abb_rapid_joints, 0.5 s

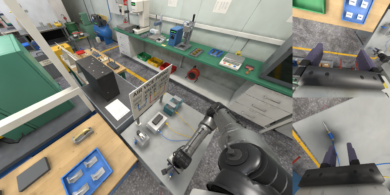R joints 21 62 -97 131 15 -60 5, 134 -227 923, 2 16 -99, 99 -12 0, 32. L joints 100 68 -77 121 105 -107 56, 404 331 1397, 0 0 -100, 0 -100 0, 94. Torso joints 571. Base. Camera 213 -56 1716, 44 -47 -77, -73 -69 0
T_ROB_R: MoveAbsJ [20.6,61.5,-96.6,131.4,14.9,-60.4,5.1], vmax, fine, tool0;
T_ROB_R: g_MoveTo 32.3;
T_ROB_L: MoveAbsJ [100.1,67.8,-76.7,120.9,105.5,-107.2,56.0], vmax, fine, tool0;
T_ROB_L: g_MoveTo 94.0;
Set_torso [571.0];
Set_base [0.0,0.0,0.0];

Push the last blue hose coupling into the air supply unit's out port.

T_ROB_R: MoveAbsJ [20.1,56.9,-100.5,129.3,12.4,-62.2,-3.3], vmax, fine, tool0;
Set_base [0.1,0.0,0.0];
